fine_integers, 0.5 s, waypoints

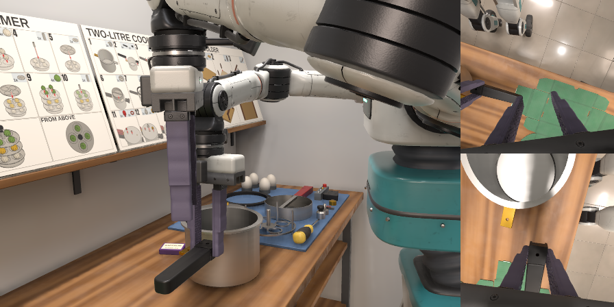R 418 142 132, 1 7 -100, -98 18 1, 34. L 380 330 270, 0 0 -100, -26 97 0, 55. Base. Camera 194 789 412, 26 -95 -16, -97 -26 -3
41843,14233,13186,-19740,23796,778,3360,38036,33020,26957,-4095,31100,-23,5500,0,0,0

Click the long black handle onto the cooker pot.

46130,11151,16553,-18338,24900,621,2372,38029,33026,26941,-4096,31100,-15,5500,0,3,2
